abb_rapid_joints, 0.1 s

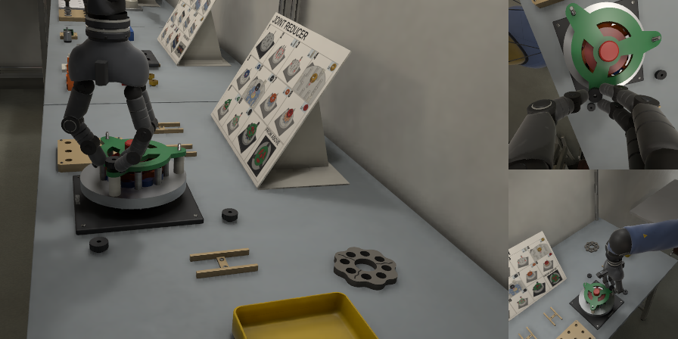R joints 15 128 -3 132 -73 36 167, 427 -532 117, 0 0 -100, 82 -58 0, 16, tips 0 -20 177, 15 20 178, -15 18 177. Torso joints 410. Base. Camera 141 -1259 450, 56 72 -41, 81 -58 8
MoveAbsJ [14.9,128.3,-2.8,132.1,-73.0,36.2,166.9], vmax, fine, tool0;
g_MoveTo 16.2;
Set_thumb [0.0,-19.6,176.5];
Set_index [15.2,19.9,177.6];
Set_middle [-15.2,18.4,177.4];
Set_torso [410.0];
Set_base [0.0,0.0,0.0];

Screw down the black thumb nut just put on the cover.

MoveAbsJ [14.8,129.0,-3.2,132.0,-72.2,36.4,167.2], vmax, fine, tool0;
g_MoveTo 19.1;
Set_thumb [0.0,-21.1,176.5];
Set_index [15.2,22.5,177.6];
Set_middle [-15.2,20.9,177.4];
Set_base [0.1,0.0,0.0];
